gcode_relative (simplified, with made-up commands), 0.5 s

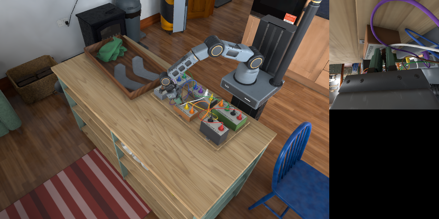R 520 -164 85, -28 44 -85, -85 -52 2, 13. Base. Camera 1293 561 1171, -45 -50 -74, -75 66 1

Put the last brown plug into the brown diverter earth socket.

G91 G1 X-0.1 Y-0.4 Z10.6 A0.0 B0.0 C0.0 S0.0
